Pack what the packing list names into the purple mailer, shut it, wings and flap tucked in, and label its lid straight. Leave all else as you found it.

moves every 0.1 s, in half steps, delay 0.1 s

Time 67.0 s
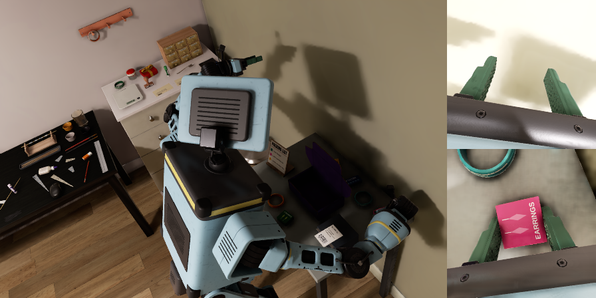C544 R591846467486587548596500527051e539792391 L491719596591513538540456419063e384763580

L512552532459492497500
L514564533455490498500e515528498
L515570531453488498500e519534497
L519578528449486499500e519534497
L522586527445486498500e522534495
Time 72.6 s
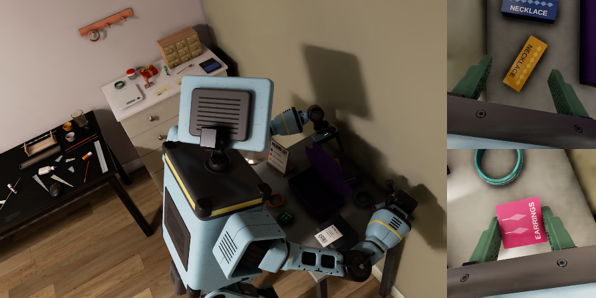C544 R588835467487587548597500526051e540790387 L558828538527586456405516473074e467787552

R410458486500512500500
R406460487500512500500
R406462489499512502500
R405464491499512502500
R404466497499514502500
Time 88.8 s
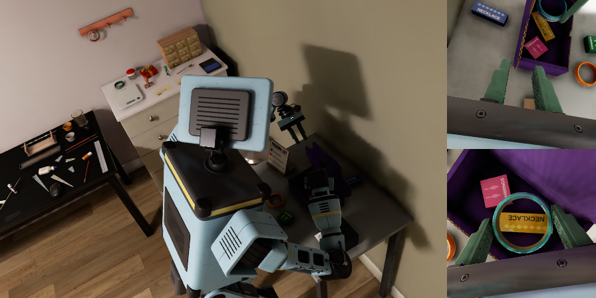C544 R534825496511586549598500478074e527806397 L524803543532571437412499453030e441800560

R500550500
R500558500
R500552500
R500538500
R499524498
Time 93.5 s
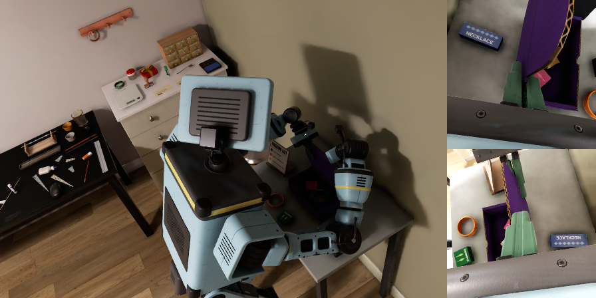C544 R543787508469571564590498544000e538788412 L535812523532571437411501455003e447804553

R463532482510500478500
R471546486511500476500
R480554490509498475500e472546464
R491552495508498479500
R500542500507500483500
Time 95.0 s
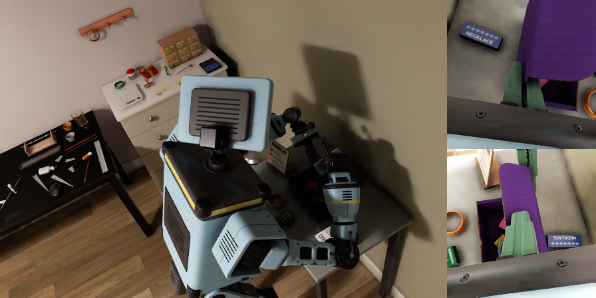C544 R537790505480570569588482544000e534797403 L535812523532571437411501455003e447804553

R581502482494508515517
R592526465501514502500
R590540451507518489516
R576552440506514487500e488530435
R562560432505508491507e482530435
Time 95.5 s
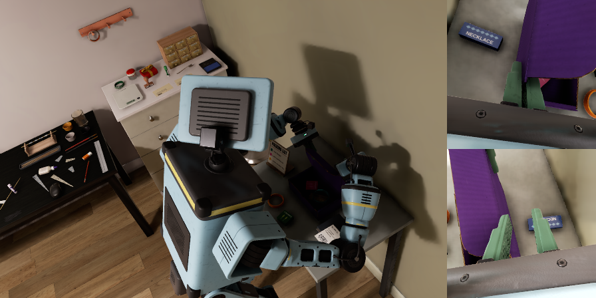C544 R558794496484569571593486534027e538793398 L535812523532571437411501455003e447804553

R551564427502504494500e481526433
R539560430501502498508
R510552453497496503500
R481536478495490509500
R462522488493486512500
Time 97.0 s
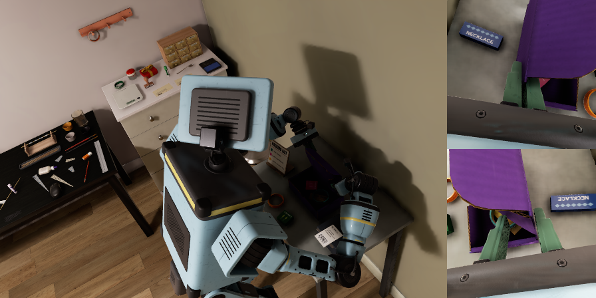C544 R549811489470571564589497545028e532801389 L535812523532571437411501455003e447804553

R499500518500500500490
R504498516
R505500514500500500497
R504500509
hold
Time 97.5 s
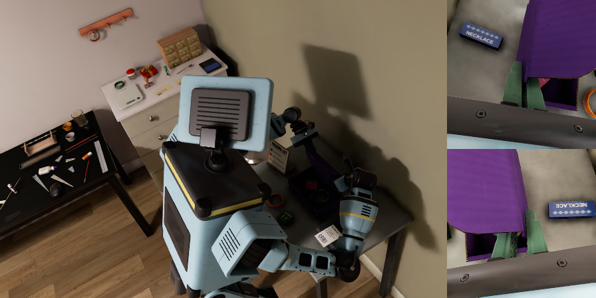C544 R550811493470571564589497545013e533800393 L535812523532571437411501455003e447804553

hold
R501500502502502501494
R501500502502502501494
hold
hold
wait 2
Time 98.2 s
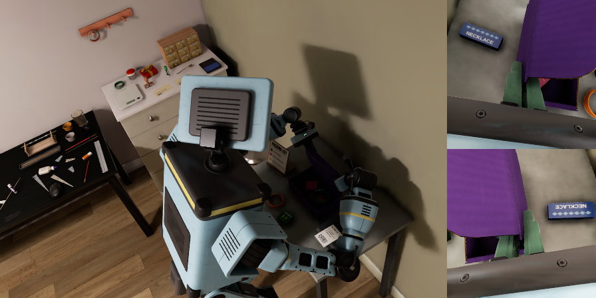C544 R550811493470571564589497545008e533800394 L535812523532571437410501455003e447804553

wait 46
L500500500500500500515
hold
hold
R500500500500500500500
L496494507500500500508
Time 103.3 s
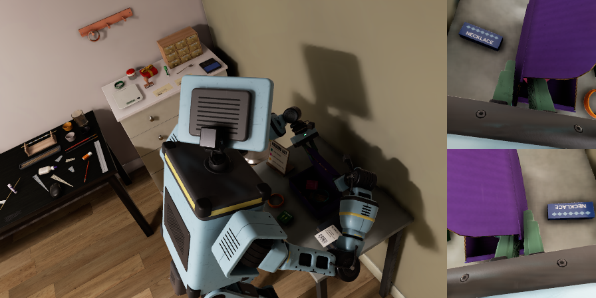C544 R550811494470570564589497545008e533800394 L535812523532571437410501455018e447804553

L489482520
L480464536500498500508
L473448553
L473446563501498498500
L479458571501496496500
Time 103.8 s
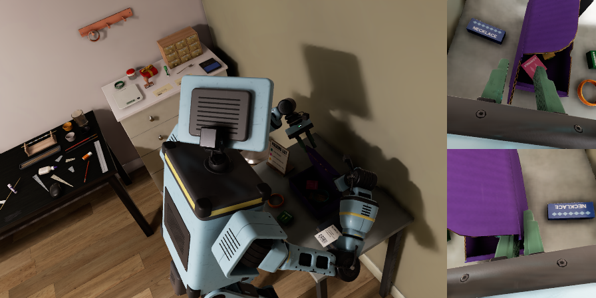C544 R550811494470571564589497545007e533800394 L530803532533571438411501454034e445801557

L499480566505490491500
L529502553509482484500
L541530532509482484500
L536556505505488489500
L518562488501496496508
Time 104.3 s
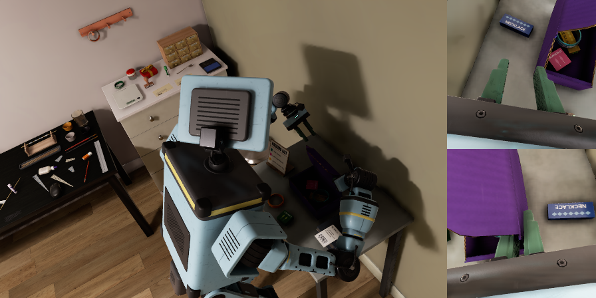C544 R550811494470570564589497545007e533800394 L535803546548569446418513445034e441799561

L495548480499504504500
L475528479495510511500
L461516475492516514500
L460508471494516515500
L466504464495512511500
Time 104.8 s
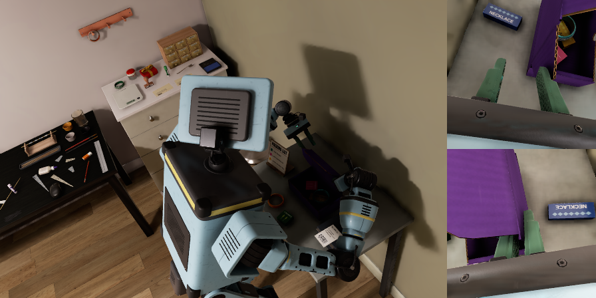C544 R550811494470571564589497545009e533800394 L530813540538570440413505451041e439803558

R502498501500502500495 L483502456496508507500
L501500451
L516498448
L522498450
R501500502 L522498458500500500492
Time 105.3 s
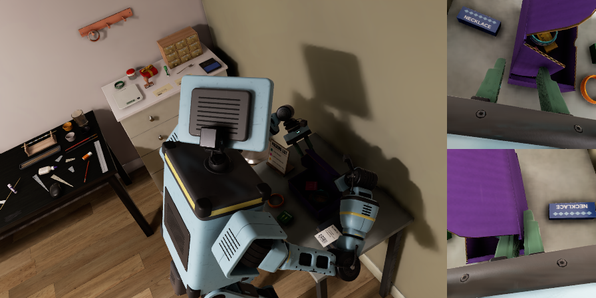C544 R550811493469571564589498546007e533800394 L529813528532571437411500455042e440805556

Re495508503 L519498468
L518498480501500498483
L516500486
L515500490498500499490
L516500494498498499489
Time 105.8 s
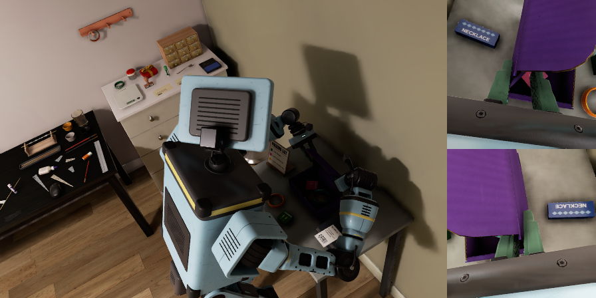C544 R550811493470571564589497545007e533801394 L533813522532571437411501455020e445806553

L512500495
L507500498500500500500
L502500499
R499500502
L501500498500500500493
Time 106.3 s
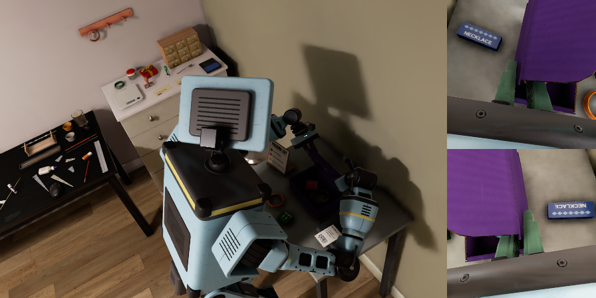C544 R550811493470571564589497545007e533801394 L535813522532571437411501455014e447805552

L501500498500500500493
hold
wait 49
R498500499499502502523 L495500497498498499523
R495502497499502504540 L487500494498498499540
R493502488499502504539 L482500499500500500540
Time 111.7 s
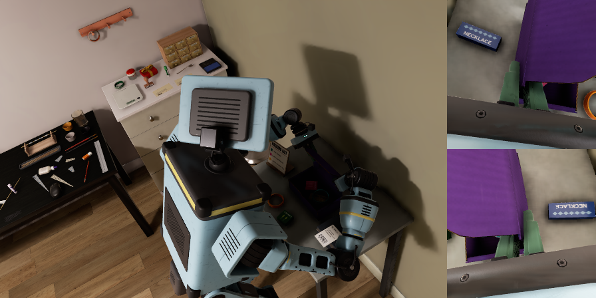C544 R550811493469571563589498546012e533801395 L535813521532571437411501455011e447805552

R495500478499500502536 L479500509500500500537
R506500462500500500500 L474500528
R518502449 L468498543500500500513
R528502448500500500493 L469482548504500501500
R539504456500500500471 L476462543506500502500
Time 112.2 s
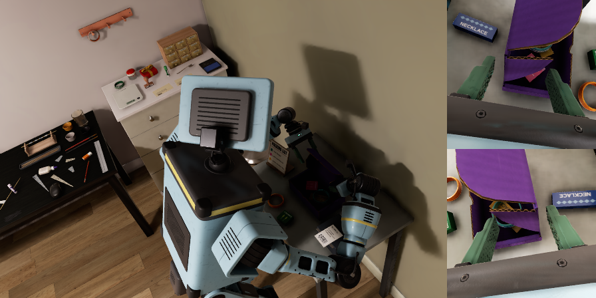C544 R551811485468571563589499545063e532801388 L528813526532571437411501455067e440806555

R542510482 L492436521509500505500
R540512506500500500469 L508416494513500506504e540444529
R538516520500498500500 L523416469517500507500e551426532
R533522525500496500487 L533426455517500507500e564432515
R511542536501492502500 L543440441515500506500e577444492
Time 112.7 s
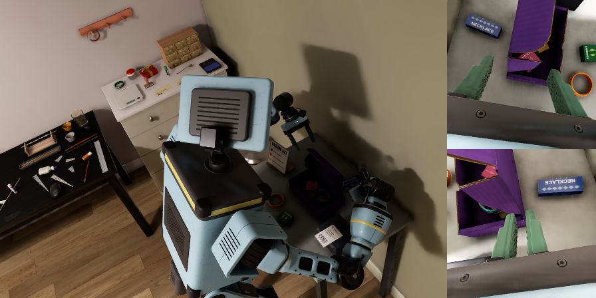C544 R561814482468570563589499546011e534798388 L527795529530578445411502455071e446794563

R490558547501486502500 L550452430515500506500e576440485
R476564550504482501500 L553470427515498506500e573444474
R475558547504482501495 L555486428515498506500e571458459
R481544534502488501500 L552508431513500506500
R489526520500492500500 L543522439512500503500
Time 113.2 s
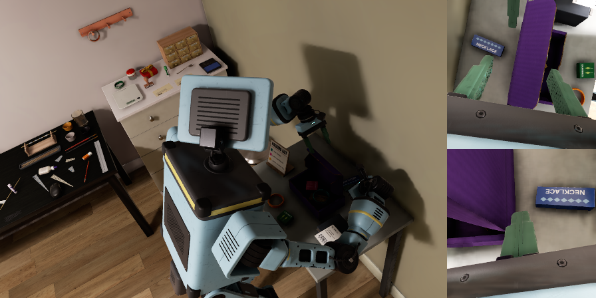C544 R559828494458568560582500557000e533799402 L541785511525587458411503455071e467779557

R495512509 L531522454508500502500
R497502503 L519514474506500502500
L509508490
L503502497
hold
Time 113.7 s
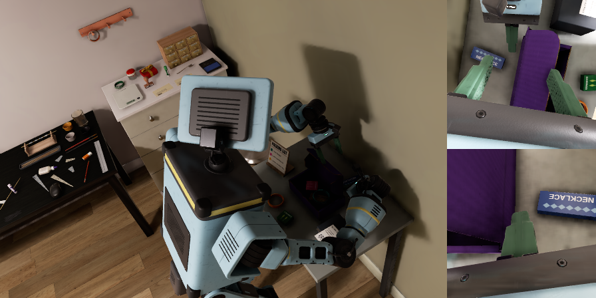C544 R558832497456568558580500560000e532799405 L548789500522591464411504455071e475777549

hold
L504512501500498500500
L504524499
L488530491497498503500
R499502502 L471530484496498507500
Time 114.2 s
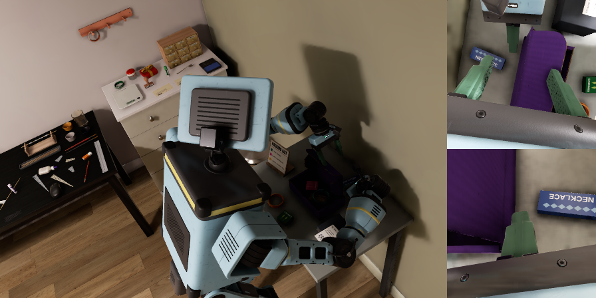C544 R558832497456568558580500560000e532799405 L548792500522591464411504454071e475778548

R496504507 L458532478495500509500
R491506512 L453534475495500511500
R488506515500498500500 L451538474493500512500
R488506515 L453540475493500512500
R488506515 L458546478494500513500
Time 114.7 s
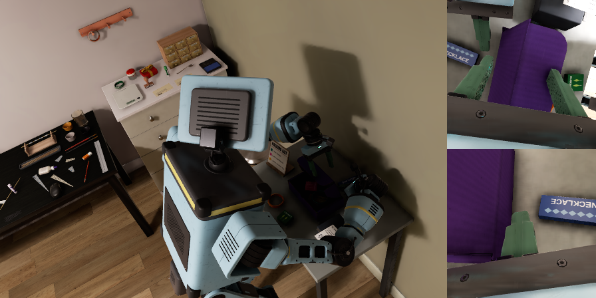C544 R556833499456568558580500561000e532799407 L537801494514590459412492454071e470787548

R484508512 L462550480494500513500
R483508508 L469548483495500511500
R484504504 L479546486496500507500e481522501
R491500502 L488540493
L495534497503500495492
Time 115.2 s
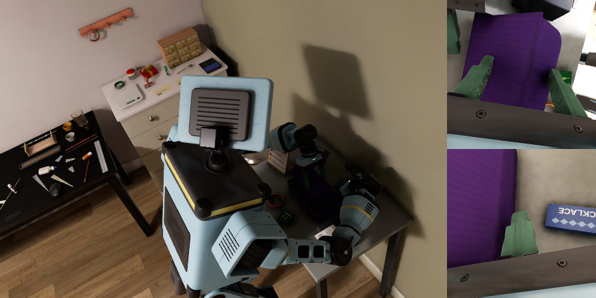C544 R552835502456568558579500561000e530801408 L528813489505589455413482454071e464795548

R500500500 L500526500509500484500
L503522503514500473488
L505522503517500469500
L507518504518500470490
L509518506518500470490
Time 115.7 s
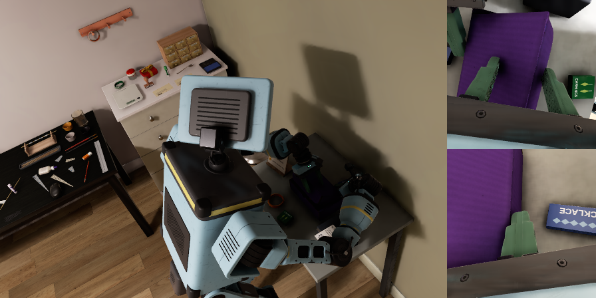C544 R551835502456568558580500561000e530801407 L528819489523590464412504454052e458799550

L509518506517500469500
L507520504517500467497
L503524503517500467500
L501524502514500473500
L501520502512498478500e466530487
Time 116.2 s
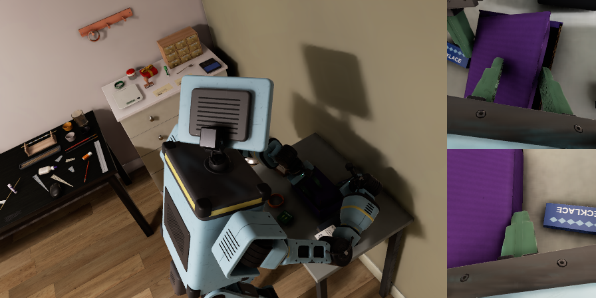C544 R552835502457569558580499560000e530801407 L528824489545586476416532457047e450804552

L503512503508498486500e477526484
hold
hold
hold
L501504502496500507512
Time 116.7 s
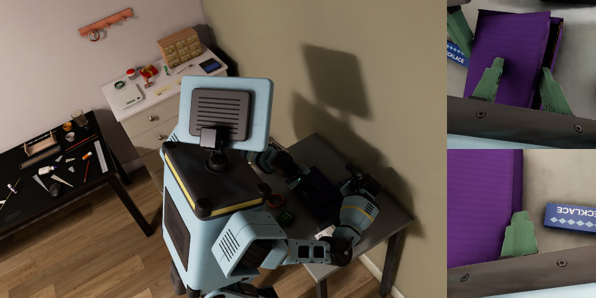C544 R552835502457569558580499560000e530801407 L527827488552583480419541458046e445808550

L494510498491500518530
L489512495487498524500
R501500498 L486510492486500527500
R513494491 L488514493483500531500
R528484481502498501510 L491516495483500531500
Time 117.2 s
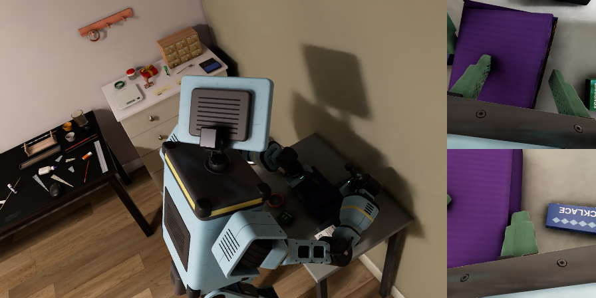C544 R552835501456568558579500561000e530801407 L524829487536589471413520455076e447808548

R540466467505500497507 L497518497487500526500
R540450457508502492507 L499518498490500520500
R511448449512502485500e497514435 L499510498495500511500
R479454447518502480500
R459466437523502477500 L500506500499500502500
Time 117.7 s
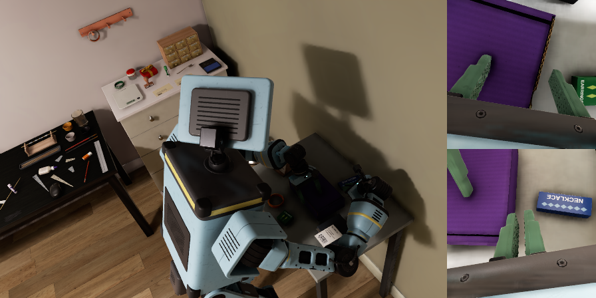C544 R558824491462567564580489560009e533800398 L523832487520591463411501454076e450807546

R447476426525500476506
R441484418525500476500
R441488418523502475505
R439490418523502475500e422516380
R439490418523500475505e415506384
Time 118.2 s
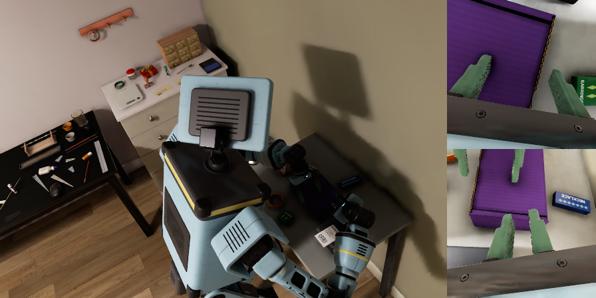C544 R543818470479558578574457552020e519809366 L523832487520591463411501454076e450807546

R440490416523500475500
R442490416525502476507e414458373
R444494423523500477500e429428378
R452498433520500480500e435430402
R456500441519500482500
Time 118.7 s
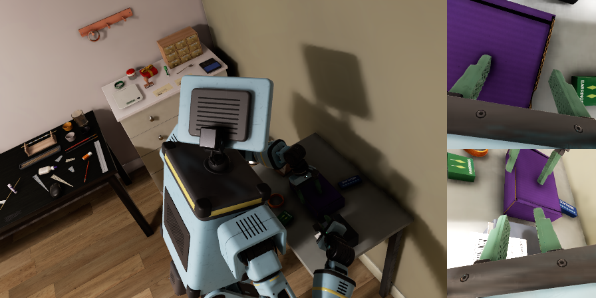C544 R528816447492543590562431539032e497801333 L523832487520591463411501454076e450808546

R455514443520500480500
R459528445522502479500
R470536459517502482500
R483534477511500489500
R494522492506500493500
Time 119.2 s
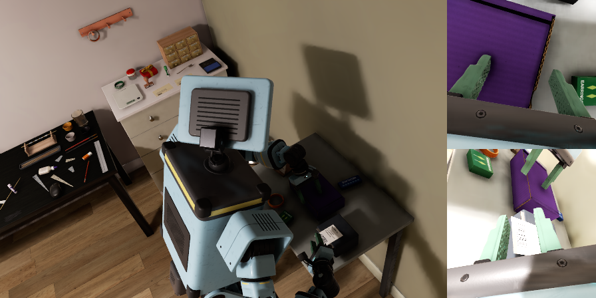C544 R518821433500528596549416525032e470795322 L523832487520591463411501454076e450808546

hold
hold
hold
R508506502 L500490500
R515512504 L501474504499500502481
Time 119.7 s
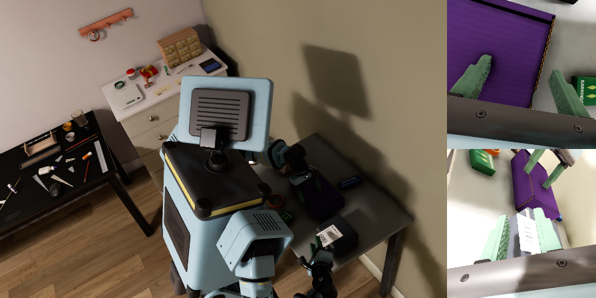C544 R518823433500526596547415523032e466797323 L523832487520591463411501454076e450808546

R521514506 L508468531496502499500e502480523
R521516508 L513474561494502498464
R518514509 L518484581495502497500
R514510508500500500484 L519492586493504496473
R511502505 L519494584493504496500
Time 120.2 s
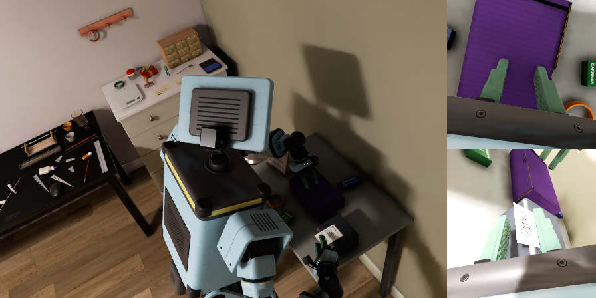C544 R522827435500526596547415523032e469801326 L526826498521589460411500455035e449803552

R507494504500500500475 L517496575495502497488
R503492503 L512496555
R502496501 L507498535498500499500
L504500516
hold
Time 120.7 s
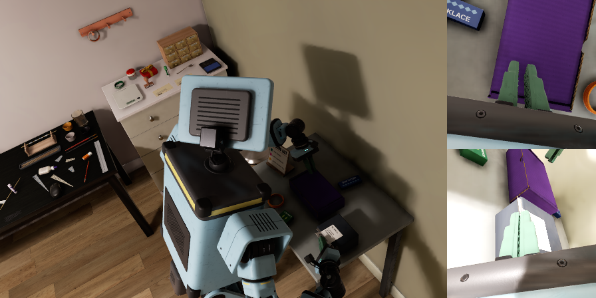C544 R524826436500526597547415523000e471802327 L530825516522587455410500457010e446800558

hold
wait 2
R502488501
R503474503
R503458503
R502450507499500502500
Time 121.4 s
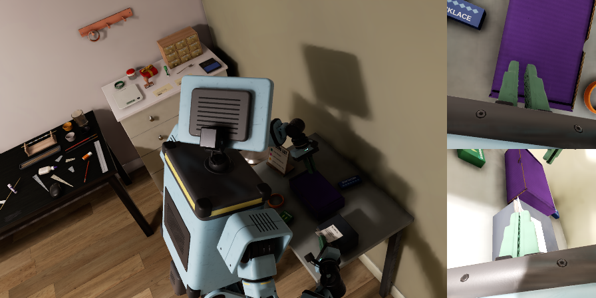C544 R525823436500526597547415523000e473800326 L530825516522587455410500456010e446800558

R503452526499500504500
R505462551497500503500
R504478578496500507500
R504494594495502509500e571544558
R505500599495502509500e553564582
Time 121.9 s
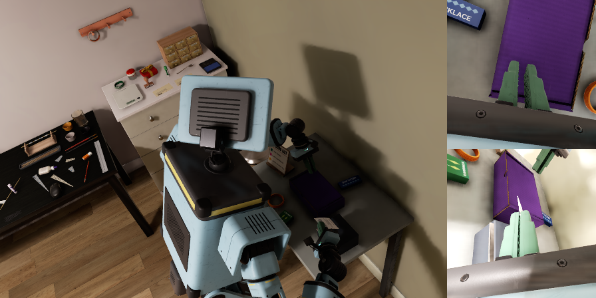C544 R525813447499528596550417525000e487799327 L530825516522587455410500456010e446800558

R502502600495500509500e540570598
R502502600495500509500
R504502600495502511500
R504500600495502511500
R503502598495500509500
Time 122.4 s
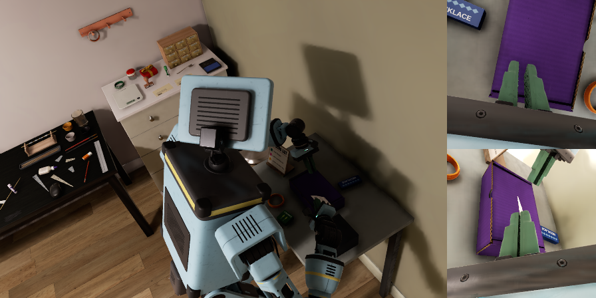C544 R526813474497532595558423528000e498816353 L530825516522587455410500456010e446800558

R500502591496500507500
R502500579496500507500
R502500556497500505500
R499500533
R500500515499500502500
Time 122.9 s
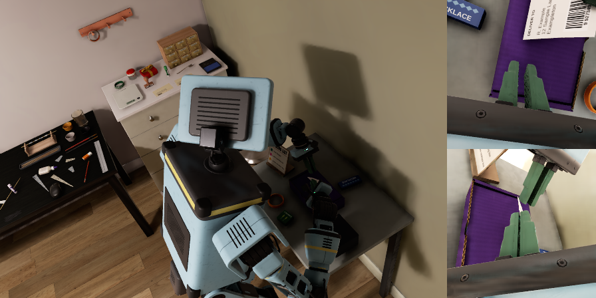C544 R527813497494535593563429531000e504822378 L530825516522587455410500456010e446800558

hold
hold
hold
hold
R498512501
R497524503 L501500498
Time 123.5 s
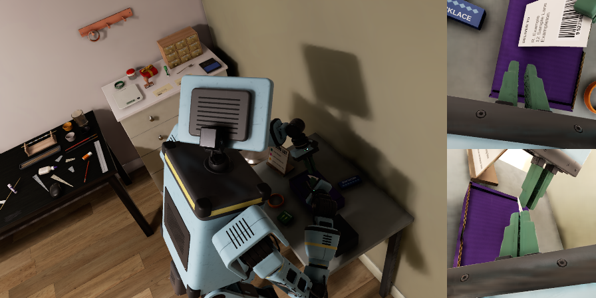C544 R527813499494535593564429531000e504822380 L530825516522587455410500456010e446800558

R493530502 L506504485
R492532498 L514506471
R489534495 L523510454
R489530495 L527512445
R489528495 L527518447
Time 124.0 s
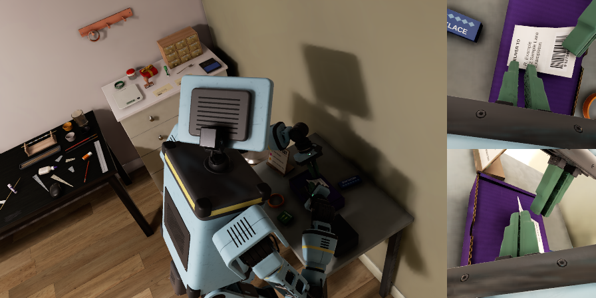C544 R525820499494535593564429531000e501823378 L532826510522587455410500457010e449801555

R491522495 L522520456
R495512497 L511522476500498500500
L502520492
L500514500
hold
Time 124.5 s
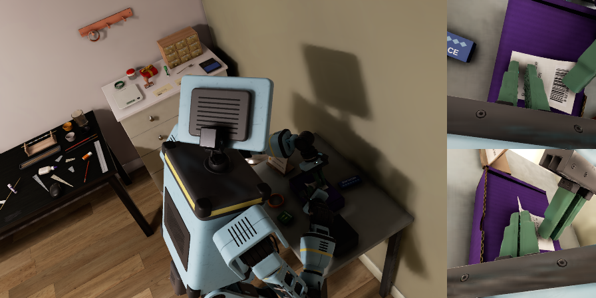C544 R523825498494535593564429531000e499824376 L537831501522587455410500456010e454803549

hold
R501498502500500500513
R501494502500500500508e498504506 L500506500
R494486498e493504502
R482480489500500500511
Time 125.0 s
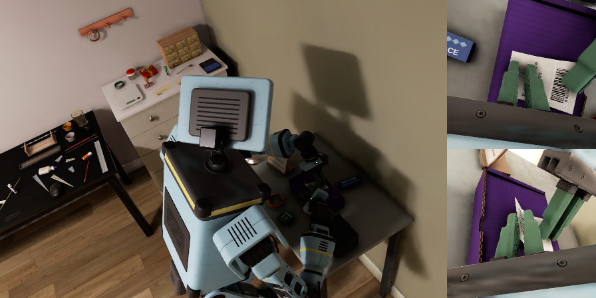C544 R523824498494535593564429531007e498824377 L537831501522587455410500456010e454803549

R480470476
R482462460500500500528
R490458437
R499460417500500500519 L500504500
R501460409 L498494499
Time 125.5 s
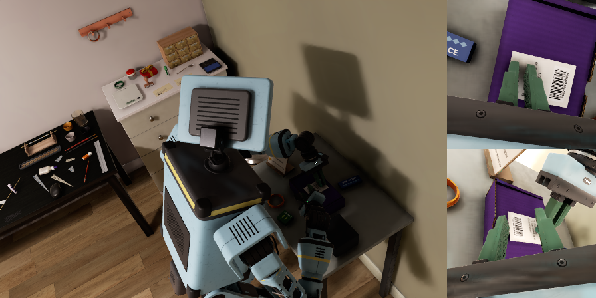C544 R519815486494535593564429531042e497823369 L537831501522587455410500456009e454803548

R501460409500498500516 L493484496
R502462416 L476484487e488498513
R501468426500500500505 L461496481
R500476446 L469512485
R501486467 L485520494
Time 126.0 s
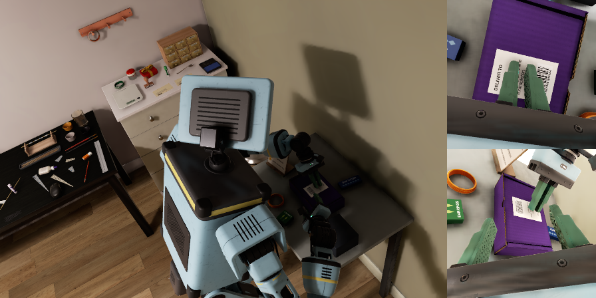C544 R519805463494536593563429531070e497811345 L531830498522587455410500456010e451804550

R502494486 L496516499
hold
L498494499
L494484498
R502500501 L478484488
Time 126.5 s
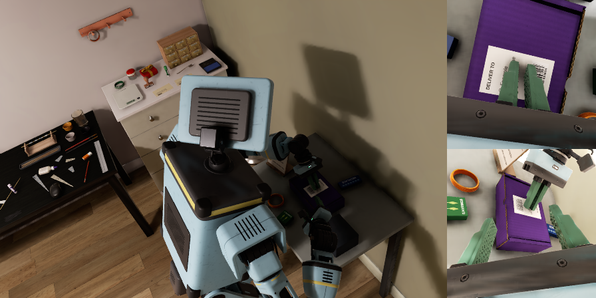C544 R519804461494535593564429531070e497808340 L530831497522587455410500456010e449805550

L462498480
L467514485
L485520494
L498516499
hold
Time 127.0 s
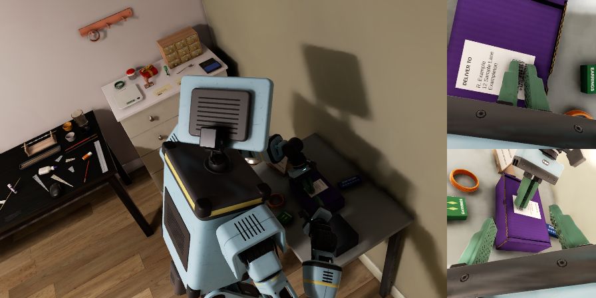C544 R519804461494535593564429531070e497808340 L524832494522587455410500456009e445807551

L500506500
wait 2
L500492500
L497476503500500500513
L488458515
L472450534500500500532
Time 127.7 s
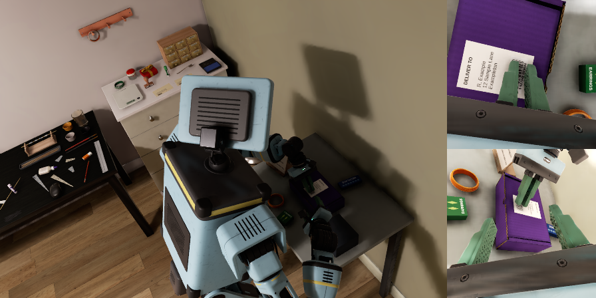C544 R519804461494535593564429531070e497808340 L524831494522587455410500456010e445807551

L458448549
L450452557500500500525
L447454560
L447456558499502502519
L453460554
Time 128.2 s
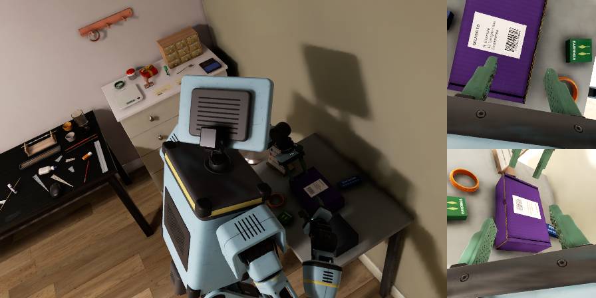C544 R519804461494535593564429531070e497808340 L512816508523586455411501455061e436801562

L459466545500500500506
L471474532
L482484520e483482518
L491494510
hold
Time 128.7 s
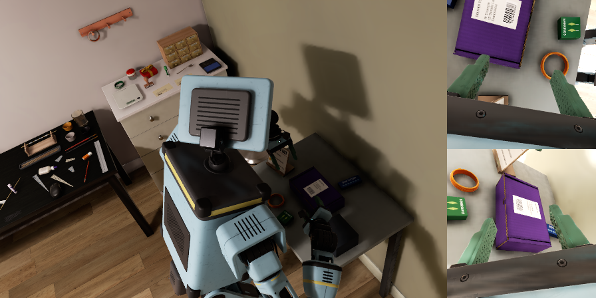C544 R519804461494535593564429531070e497808340 L503808518523586455410501456080e427796569

hold
hold
hold
hold
hold
